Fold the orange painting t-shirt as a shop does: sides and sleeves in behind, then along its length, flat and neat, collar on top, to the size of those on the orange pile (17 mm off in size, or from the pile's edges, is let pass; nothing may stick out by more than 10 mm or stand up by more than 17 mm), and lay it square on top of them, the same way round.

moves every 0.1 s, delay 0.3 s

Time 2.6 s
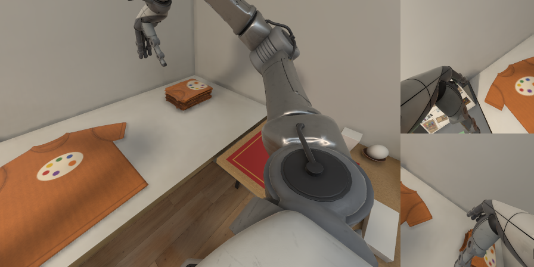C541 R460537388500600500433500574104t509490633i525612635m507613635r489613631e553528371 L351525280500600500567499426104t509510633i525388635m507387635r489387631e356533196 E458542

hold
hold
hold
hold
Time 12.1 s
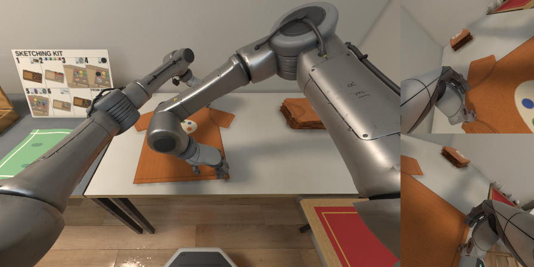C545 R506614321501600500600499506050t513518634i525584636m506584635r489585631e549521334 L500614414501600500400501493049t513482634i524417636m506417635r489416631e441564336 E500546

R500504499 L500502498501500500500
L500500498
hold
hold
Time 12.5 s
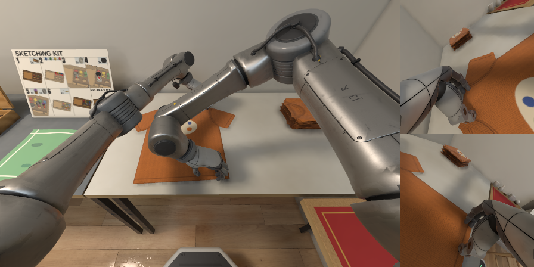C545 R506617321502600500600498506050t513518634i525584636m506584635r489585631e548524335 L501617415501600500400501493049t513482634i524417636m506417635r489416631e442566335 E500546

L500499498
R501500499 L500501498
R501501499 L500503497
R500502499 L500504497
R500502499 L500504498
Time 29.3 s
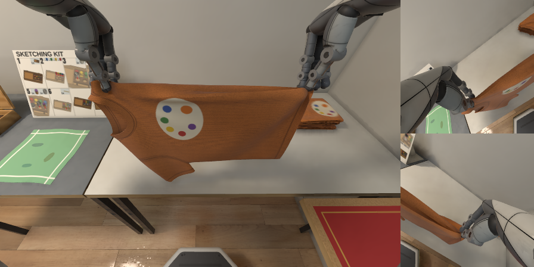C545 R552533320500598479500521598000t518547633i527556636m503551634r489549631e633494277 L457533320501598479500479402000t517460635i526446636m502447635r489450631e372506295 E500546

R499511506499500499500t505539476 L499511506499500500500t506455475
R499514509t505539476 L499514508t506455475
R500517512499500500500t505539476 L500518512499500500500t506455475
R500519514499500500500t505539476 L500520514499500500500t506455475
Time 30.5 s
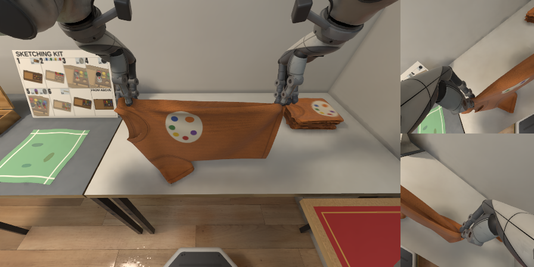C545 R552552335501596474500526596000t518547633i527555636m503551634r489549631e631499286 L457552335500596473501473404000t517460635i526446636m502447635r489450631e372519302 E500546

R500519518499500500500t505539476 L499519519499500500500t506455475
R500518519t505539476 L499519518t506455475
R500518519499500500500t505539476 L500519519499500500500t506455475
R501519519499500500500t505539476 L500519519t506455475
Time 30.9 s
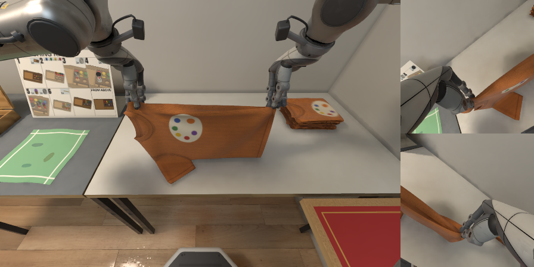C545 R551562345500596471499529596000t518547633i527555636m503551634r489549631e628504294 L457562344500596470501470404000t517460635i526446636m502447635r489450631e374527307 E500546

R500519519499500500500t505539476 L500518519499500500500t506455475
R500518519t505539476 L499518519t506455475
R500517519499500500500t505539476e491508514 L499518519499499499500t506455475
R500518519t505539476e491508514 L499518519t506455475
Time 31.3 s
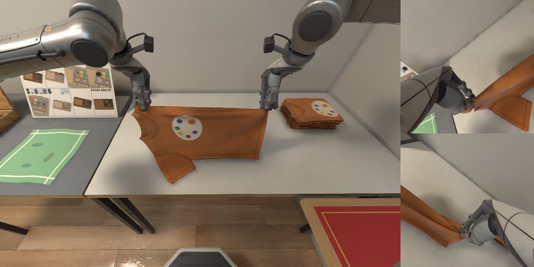C545 R552571353500595468499532595000t518547633i527555636m503551634r489548630e626508300 L457571353499595468500468405000t517460635i526446636m502447635r489450631e376533310 E500546

R500518519500500500500t505538476 L500518519499500500500t506455475
R500518519499500500500t505538476 L500519519t506455475
R500519519t505538476 L500519519499500500500t506455475
R500519519499500500500t505538477 L500518518t506455475
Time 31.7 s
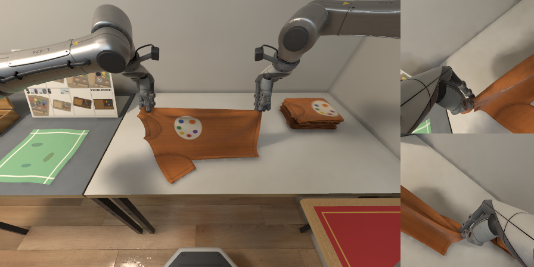C545 R552579362501594466499534594000t518547633i527555636m503551634r489548630e622512306 L456579362500594466501466406000t517460635i526446636m502447635r489450631e379539313 E500546

R500519519t505538477 L500519518500500500500t506455475
R500519519499500500500t505538477 L500519518499500500500t506455475
R500518519t505538477 L499518519t506455475
R500518518500500500500t505538477 L500519519499500500500t506455475
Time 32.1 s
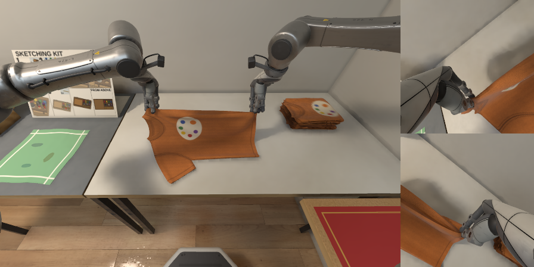C545 R551588371501593464499536593000t518547633i527556636m503551634r489548630e618518312 L456588371500593464501464407000t517460635i526446636m502447635r489450631e382544317 E500546

R500518518499500500500t505538477 L500518519t506455475
R500518520t505538477 L499518519499500500500t506455475
R500517521500500500500t505538477 L500517520t506455475
R500516521499500500500t505538477 L500516521499500500500t506455475
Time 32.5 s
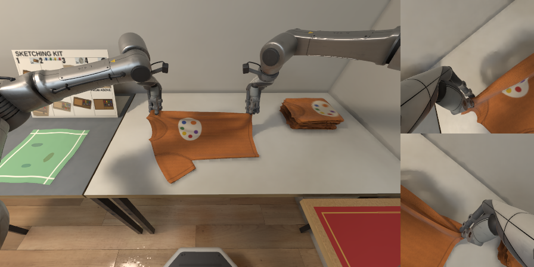C545 R551597380501592462499538592000t518547633i527556636m503551634r489548630e614524317 L456597379500592461500461408000t517460635i526446636m502447635r489450631e386549320 E500546

R500515521t505538477 L500515521t506455475e517507510
R500514522499500500500t505538477 L500514522500499500500t506455475e518506510
R500513523t505538477 L499513523499499500500t506455475e520507510
R500513523500501500500t505538477 L499512524499500500500t506455475e522505511
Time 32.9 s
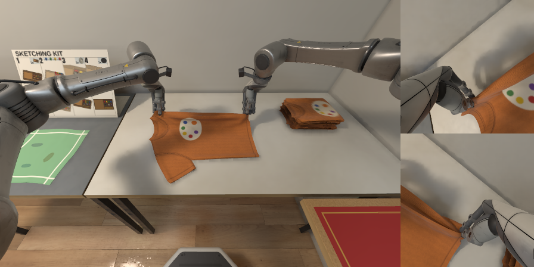C545 R551604389500591459499541591000t518547633i527556636m503551634r489548630e608530323 L456605389500591459500459409000t517460635i526446636m502447635r489450631e393553323 E500546

R500512524499501500500t505538477 L500511524t506455475
R500510524t505538477 L500510523500500500500t506455475
R500508521500500499500t504531480m501495497 L500508521499500500500t506455475
R500507518500500499500t504530481 L501506518t506455475
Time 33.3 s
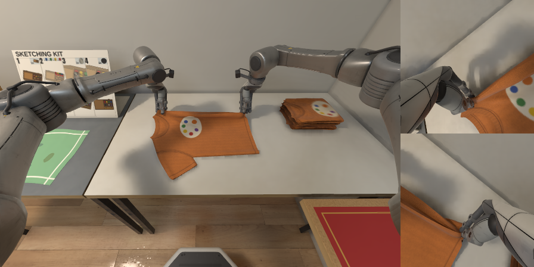C545 R551610398500590457499543590000t518547633i527556636m503551634r489548630e602536327 L456610398500590457501457410000t517460635i526446636m502447635r489450631e399554327 E500546

R500505514t504530481 L501504515500500500500t506455475
R500503511500500500500t504530480 L500503511t506455475
R500502507t504531480 L500502507t506455475
R499501504t504531480 L500500504t506455475
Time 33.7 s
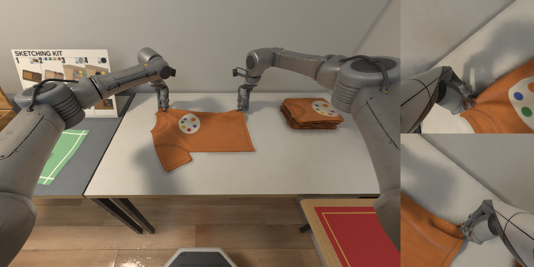C546 R551615409500589455500545589000t519554631i527556636m505542629r489551631e590543332 L456615408500589455500455411000t517460635i526446636m502447635r489450631e411556331 E500546

Rt504530480 L500499501t506455475
Rt504530480 Lt506455475
Rt504530480 Lt506455475
Rt504530480 L500499499t506455475
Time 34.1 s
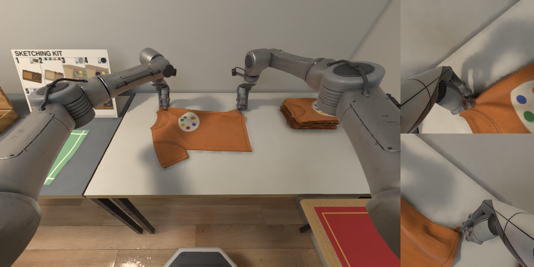C546 R551616412500589455500545589000t519554631i528556636m506542629r489551631e586545333 L456616412500589455500455411000t517460635i526446636m502447635r489450631e414556332 E500546

Rt504530480 Lt506455475
Rt504530480 Lt506455475
Rt504530480 Lt506455475
Rt504530480 Lt506455475
Rt504530480 Lt506455475
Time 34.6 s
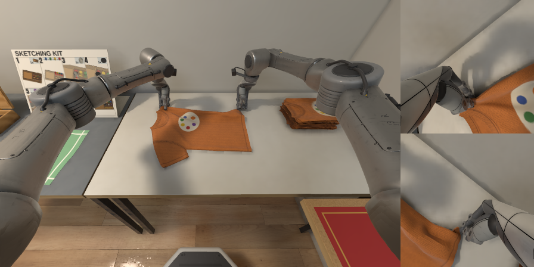C546 R551616412500589455500545589000t519554631i528556636m506542629r489551631e586545333 L456616412500589455500455411000t517460635i526446636m502447635r489450631e414556332 E500546

Rt504530480 Lt506455475
Rt504530480 Lt506455475
Rt504530480 Lt506455475
Rt504530480 Lt506455475
Rt504530480 Lt506455475
Rt504530480 Lt506455475
Rt504530480 Lt506455475
Rt504530480 Lt506455475
Rt504530480 Lt506455475
Rt504530480 Lt506455475
Rt504530480 Lt506455475
Rt504530480 Lt506455475
Rt504530480 Lt506455475
Rt504530480 Lt506455475
Rt504530480 Lt506455475
Rt504530480 Lt506455475
Rt504530480 Lt506455475
Rt504530480 Lt506455475
Rt504530480 Lt506455475
Rt504530480 Lt506455475
Rt504530480 Lt506455475
Rt504530480 Lt506455475
Rt504530480 Lt506455475
Rt504530480 Lt506455475
Rt504530480 Lt506455475
Rt504530480 Lt506455475
Rt504530480 Lt506455475
Rt504530480 Lt506455475
Rt504530480 Lt506455475
Rt504530480 Lt506455475
Rt504530480 Lt506455475
Rt504530480 Lt506455475
Rt504530480 Lt506455475
Rt504530480 Lt506455475
Rt504530480 Lt506455475
Rt504530480 Lt506455475
Rt504530480 Lt506455475
Rt504530480 Lt506455475
Rt504530480 Lt506455475
Rt504530480 Lt506455475
Rt504530480 Lt506455475
Rt504530480 Lt506455475
Rt504530480 Lt506455475
Rt504530480 Lt506455475
Rt504530480 Lt506455475
Rt504530480 Lt506455475
Rt504530480 Lt506455475
Rt504530480 Lt506455475
Rt504530480 Lt506455475
Rt504530480 Lt506455475
Rt504530480 Lt506455475
Rt504530480 Lt506455475
Rt504530480 Lt506455475
Rt504530480 Lt506455475
Rt504530480 Lt506455475
Rt504530480 Lt506455475
Rt504530480 Lt506455475
Rt504530480 Lt506455475
Rt504530480 Lt506455475
Rt504530480 Lt506455475
Rt504530480 Lt506455475
Rt504530480 Lt506455475
Rt504530480 Lt506455475
Rt504530480 Lt506455475
Rt504530480 Lt506455475
Rt504530480 Lt506455475
Rt504530480 Lt506455475
Rt504530480 Lt506455475
Rt504530480 Lt506455475
Rt504530480 Lt506455475
Rt504530480 Lt506455475
Rt504530480 Lt506455475
Rt504530480 Lt506455475
Rt504530480 Lt506455475
Rt504530480 Lt506455475
Rt504530480 Lt506455475
Rt504530480 Lt506455475
Rt504530480 Lt506455475
Rt504530480 Lt506455475
Rt504530480 Lt506455475
Rt504530480 Lt506455475
Rt504530480 Lt506455475
Rt504530480 Lt506455475
Rt504530480 Lt506455475
Rt504530480 Lt506455475
Rt504530480 Lt506455475
Rt504530480 Lt506455475
Rt504530480 Lt506455475
Rt504530480 Lt506455475
Rt504530480 Lt506455475
Rt504530480 Lt506455475
Rt504530480 Lt506455475
Rt504530480 Lt506455475
Rt504530480 Lt506455475
Rt504530480 Lt506455475
Rt504530480 Lt506455475
Rt504530480 Lt506455475
Rt504530480 Lt506455475
Rt504530480 Lt506455475
Rt504530480 Lt506455475
Rt504530480 Lt506455475
Rt504530480 Lt506455475
Rt504530480 Lt506455475
Rt504530480 Lt506455475
Rt504530480 Lt506455475
Rt503529482i491475488r500501500 Lt506457477i492525487m503511494
R501498498501500501500t501517490i494483492m501507502r500507501 Lt505464483i493521490m503509495
R502497498502500502500t497491501i497500498m502521506r500515501 Lt504469487i494518492m503507497
R505496497503501504500t495472504i497520501m502530506r500519500 Lt503472489i495516493
R508495497505503506500t495471504i496521500m501522504r500520500 Lt503475491i495515494m501507497
R512494497507504508500m499516502r500512499 Lt503477492i496513495m501506497
R514494497508504509500i498506499 Lt503478492
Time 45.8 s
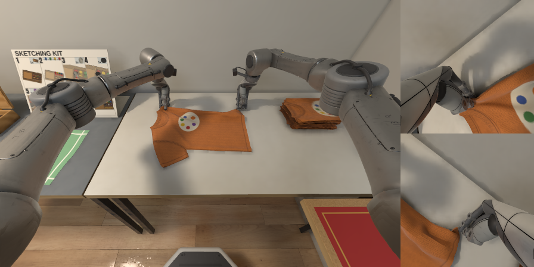C546 R552615412498590457499543590000t519552630i529557636m507553631r489562632e588545333 L456616412500589455500455411000t517460635i527446636m505446636r489449631e414556332 E500546

R515493497509504510500i499502500 Lt502479492i494509496
R515494497510504511500m500502500 Lt502479493
R516494497510505512500e531506481 Lt502480493
R516495496510505512500 Lt502480493m499505497
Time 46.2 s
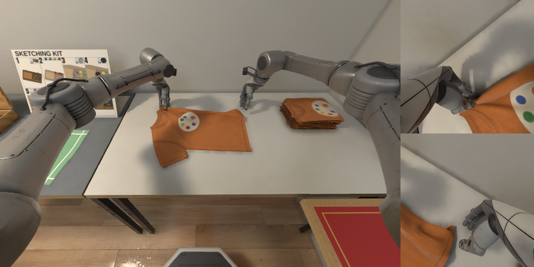C545 R556613412485593467499533594034t514526634i525576635m506575635r489577631e600544328 L456616412500589455500455411000t517461635i527447635m507446636r489449632e414556332 E500546

R516496496510504512500 Lt502480493
R516497496509504511500 Lt502480493
R516498497509505511500 Lt502481493
R515498497509505511500 Lt502481493
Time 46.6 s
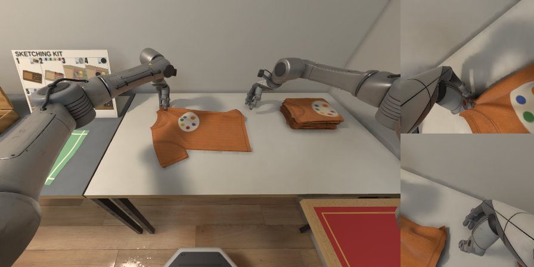C545 R563611412468593483501518598035t514525634i525576636m506576635r489577631e615545319 L456616412500589455500455411000t517461635i526447635m506446636r489449632e414557332 E500546

R513499497508503509500 Lt502481493
R510500497506502507500 Lt502480494
R506500498504502505500 Lt502480494
R503499498502502503500 Lt502480494
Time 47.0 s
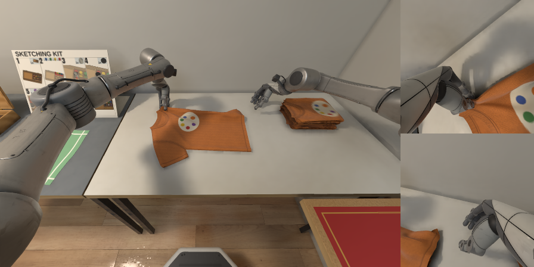C545 R570611412452588500506504600035t514525634i525576636m506576635r489577631e628552308 L456616412500589455500455411000t516461635i526448635m506447635r489449632e414557333 E500546

R500499498501501501500 Lt502481494
Lt502481494
Lt502481494
Lt502481494
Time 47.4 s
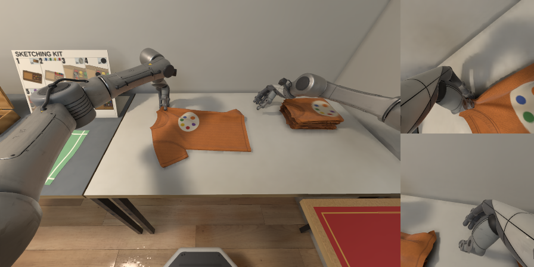C545 R572611412447585504509500600035t514525634i525576636m506576635r489577631e630554305 L456616412500589455500455411000t517461635i526447635m506446635r489449632e414557333 E500546

Lt502481494
Lt502481494
Lt502481494
R498498499 Lt502481494
Lt502481494
Lt502481494
R499499499 Lt502481494
Lt502481494
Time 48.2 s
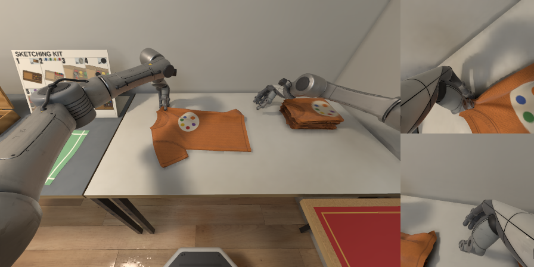C545 R571611412447585504509500600035t514525634i525576636m506576635r489577631e630554305 L456616412500589455500455411000t516461635i526447635m506446635r489449632e414557333 E500546

Rt500501500i500499500r500498500 Lt502484494i497507497m500503498r500498500
R499498499t500505499i500496499m500499500 L499498499t500495497i499495501m501493500r500491500
R498497498500500499500t500501500i500498500r500499500 L499497499t499507499i501483501m501483501r500478502
R498496497t500502500i500498500r500499500 L499497498t498511499i500480501m500485500r500483500
R497495496500500498500t500506499i499496499m500498499 L499497498t498512500i500481500m500486500r500491499
R496494495500499498500t499500500i500499500m500499500 Lt499507500i499491499m500493500r500495499
R495492494500499497500i500502500 L500497499t500502500
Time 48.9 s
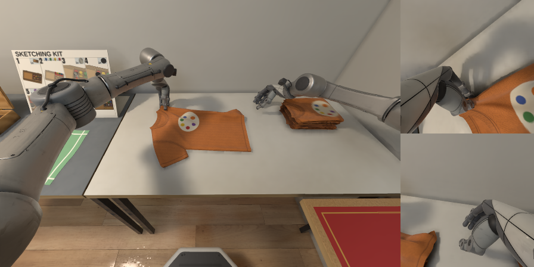C545 R571610412448585504509500600031t515527634i525574635m506576635r489575631e630553305 L456616412500589455500455411011t516464634i525438637m507435636r489433633e414556332 E500546

R495492493500500497500 Li500501499
R494491491500500496500 L499497499
R493491489500500496500 L499497500
R491491487500499495500 L499495502
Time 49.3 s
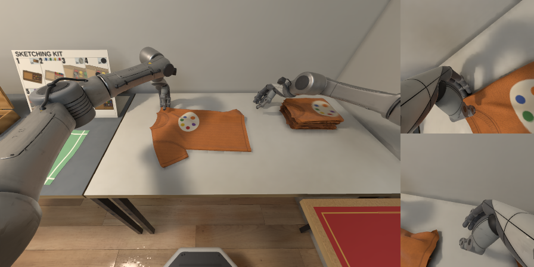C545 R570608410451587504508500600030t515528634i525573635m506575635r489574631e631549305 L456615412500589455500455411031t515473634i525425636m507426636r489426632e414556333 E500546

R490491485499499494500 L499493503
R489490484499499494500 L499490504
R487490482499499494500 L499488505
R486492480499499494500e496482502 L499486505
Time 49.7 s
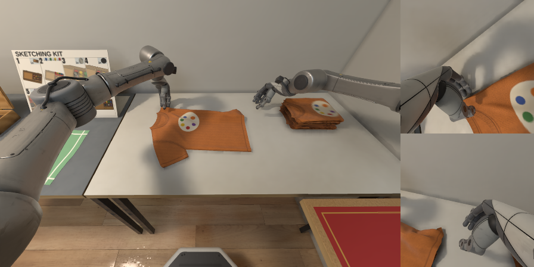C545 R568606406456590504508499600031t515527634i525574635m506575635r489574631e631544304 L456614413500589455500455411031t515473634i525426635m507426636r489425632e415555333 E500546

R487493479499499494500 L500484504501500500500
R487494479500499494500 L499483499503500500500
R486495479500499494500 L499482493506500500500
R486496478499500493500 L498483485507501500500
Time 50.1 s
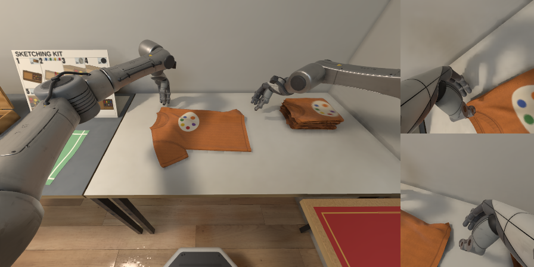C545 R563602397465594503507499600031t515527634i525574635m506575635r489574631e631533303 L456608416500589455501455411031t515473634i525426635m507426636r489425632e419552334 E500546

R486497478499500493500 L498484476507501500500
R486498478499499494500 L498487471506501499500e465496486
R487499479499499494500 L498491470506500499500
R488500480499499494500 L498495471506500499500
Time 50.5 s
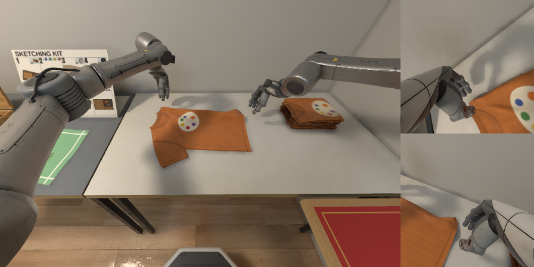C545 R558600388474596503506498600031t515527634i525574635m506575635r489574631e630528303 L456601412499593463500463407031t515473634i525426635m507426636r489425632e406550330 E500546

R488502480499499494500 L498499472506501499500
R488503481500500493500 L499500472506501500500
R488504481500500493500 L498502471506501500500
R489505482499499494500 L498503471506500499500
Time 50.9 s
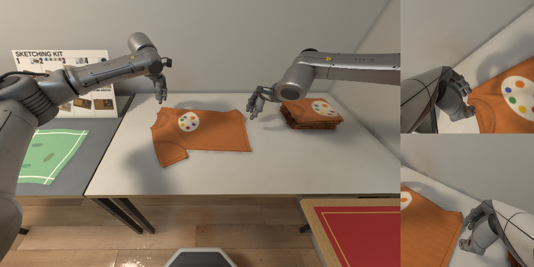C545 R553601380482598502505499600031t515527634i525574635m506575635r489574631e629526304 L455598401500596473499473404031t515473634i525426635m507426636r489425632e392550323 E500546

R490505484499499494500 L498504471506500499500
R491506486499499494500 L498505472506501500500
R491507487499499494500e487498512 L499505473506501500500
R493508489500500495500 L499506475506501500500e487505488
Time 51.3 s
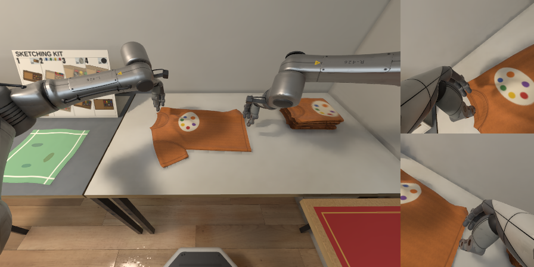C545 R549603373490599502505498600031t515527634i525574635m506575635r489574631e626525307 L455599390500599483498483402031t515473634i525426635m507426636r489425632e384552318 E500546

R495507492500500497500 L498508477506501500500e488507488
R496507493500500498500 L500510479505501499500e490510489
R497506495 L500511482505500499500e493512491
R498506496 L500513485503500500500e496511494
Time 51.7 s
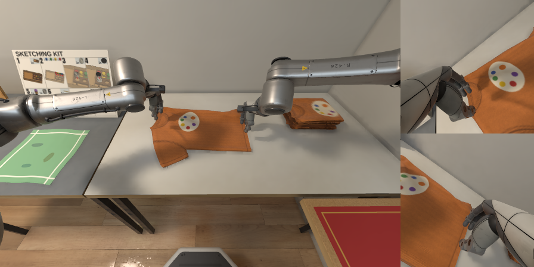C545 R546607367499600502504498600031t515527634i525574635m506575635r489574631e621524311 L454602378499600495497495400031t515473634i525426635m507426636r489425632e375555310 E500546

R499506497 L500512489501500500500
R500505498 L500510491
R500503498 L500509493500500500500
R500502498 L500506495
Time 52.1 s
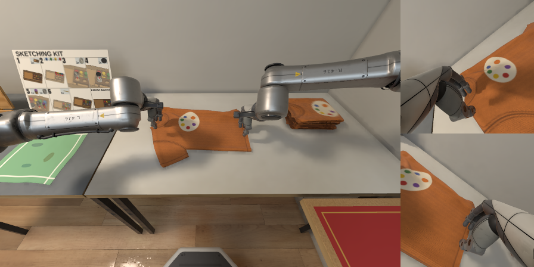C545 R545610366500600502504498600031t515527634i525574635m506575635r489574631e620526313 L454607371500600501497501400031t515473634i525426635m507426636r489425632e372560306 E500546

R500501499 L500503496
L500501497
hold
hold
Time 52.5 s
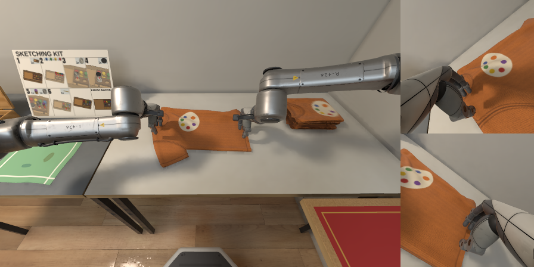C545 R544611365500600502504498600031t515527634i525574635m506575635r489574631e620527313 L454611369500600501497501400031t515473634i525426635m507426636r489425632e371562305 E500546

R500499499
hold
hold
hold
R501500499
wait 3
R500500500 L500501499
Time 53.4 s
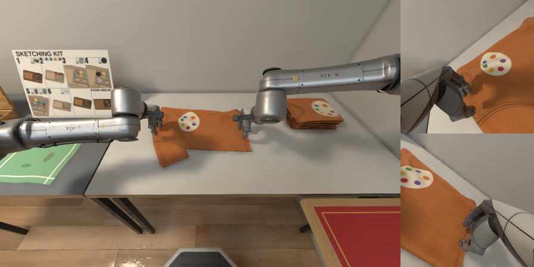C545 R545612365500600502504498600031t515527634i525574635m506575635r489574631e620527313 L454611369500600501497501400031t515473634i525426635m507426636r489425632e371562305 E500546

R499502500 L499503500
R499505500 L499506500
R499508500 L499508500
R498509501 L498509500
R498508501 L498508501
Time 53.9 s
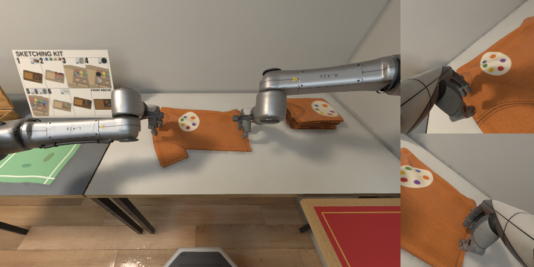C545 R544613366500600502504498600031t515527634i525574635m506575635r489574631e620528314 L454612369500600501497501400031t515473634i525426635m507426636r489425632e371563305 E500546

R499506500 L499506500
R499503499 L500504499
R500501499 L500502499
hold
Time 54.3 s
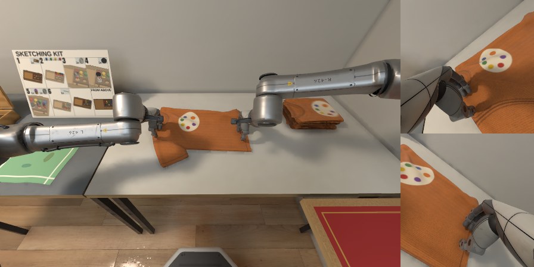C545 R544616366500600502504498600031t515527634i525574635m506575635r489574631e619530315 L453616369500600501497501400031t515473634i525426635m507426636r489425632e371565304 E500546

hold
hold
hold
hold
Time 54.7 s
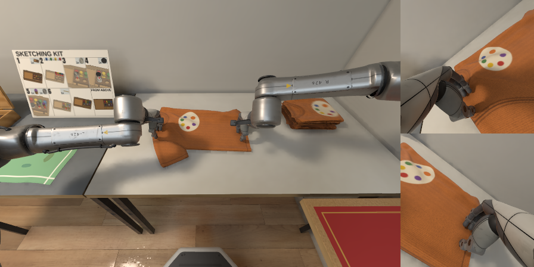C545 R544617367500600502504498600031t515527634i525574635m506575635r489574631e619530315 L453617369500600501497501400031t515473634i525426635m507426636r489425632e371566304 E500546

R500500499
R500501499 L500500500
R500502499 L500501500
hold
R500501499
R500502499 L500500498
L500501499
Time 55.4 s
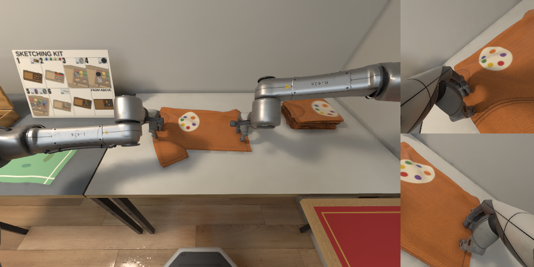C545 R544618367500600502504498600031t515527634i525574635m506575635r489574631e619531316 L453618370500600501497501400031t515473634i525426635m507426636r489425632e371566304 E500546

R500502499
L501501499
Rt500500501 L501501499
Ri500500501
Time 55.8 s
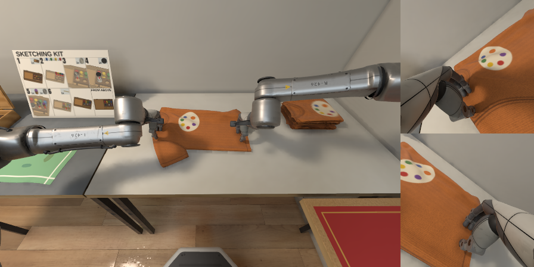C545 R544618367500600502504498600031t515527634i525574635m506574635r489574631e619531316 L453618370500600501497501400031t515473634i525426635m507426636r489425632e371566304 E500546

L500501499
Rt500499500
R500503499
hold
Lm500500499
hold
Ri501500499
R500503499499500500500t500501500i500497499m500499500r500499500 Lt500499500i500501500r500502500
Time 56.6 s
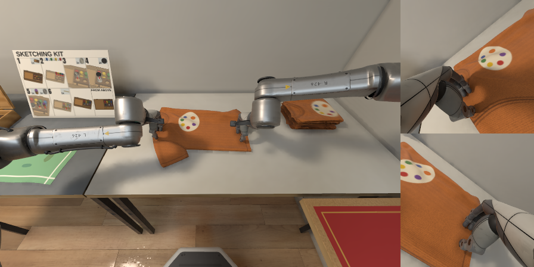C545 R544618367500600502504498600031t515527634i525574636m506574635r489574631e619531316 L453619370500600501497501400031t515473634i525426635m506426635r489425632e371567304 E500546

Rt501505500i500494500m500496500r500496500 Lt501495500i500505500m500504501r500506500
R500502499i500496500m500496500r500495500
Ri500496500m500496500r500495500 Li500505500m500504500r500506500
Rt501504500i500495500m500496500r500495500 Lt501496500i500505500m500505500r500506500
Rt501504500m500496500r500495500 Li500505500m500505500r500506500
Rt501504500i500495500m500496500r500495500 Lt501496500i500505500m500505500r500506500
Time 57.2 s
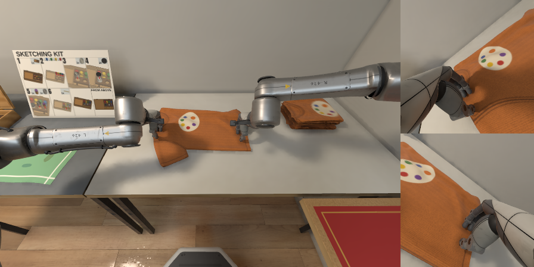C545 R544618367500600501504499600024t515530634i525570635m506571635r489571631e619531316 L453619370500600501497501400024t515469634i525430635m506429635r489430632e371567304 E500546

R500503499t501504500i500495500m500496500r500495500 Lt501496500i500505500m500505500r500506500
Rt501504500i500495500m500496500r500495500 Lt501496500i500506500m500505500r500506500
Rt501504500i500494500m500496500r500495500 Lt501496500i500506500m500505500r500506499
Rt501504500i500494500m500496500r500495500 Lt501496500i500506500m500505500r500506499
